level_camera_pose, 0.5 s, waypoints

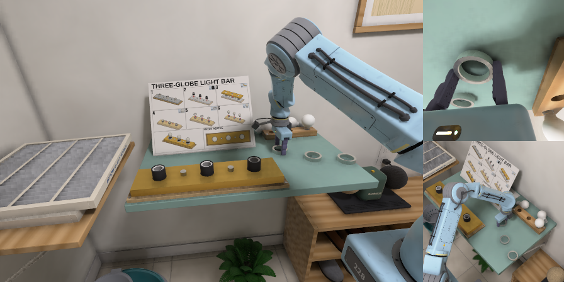R 242 415 796, -1 100 0, -8 0 100, 56. Camera 432, -3 43 90, 100 6 0
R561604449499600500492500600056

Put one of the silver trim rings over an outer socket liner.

R550592445500600500472500596047
